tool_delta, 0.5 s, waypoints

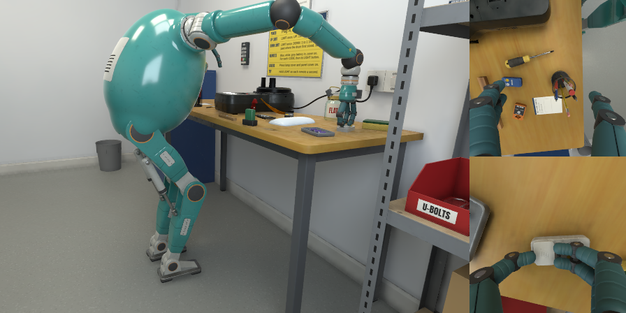R 405 168 1103, 0 100 -1, 62 1 78, 24, tips 0 -25 130, 12 16 131, -12 16 131. L -156 -54 1788, 0 100 1, -95 0 -30, 126, tips 0 75 146, 12 -74 147, -12 -74 147. Base. Camera 936, 1 26 97, 100 -3 0

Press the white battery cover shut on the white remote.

R500500501500501500516t500495500i500512500m500512500 L500499501t500500500i500501500m500500500 B500500500
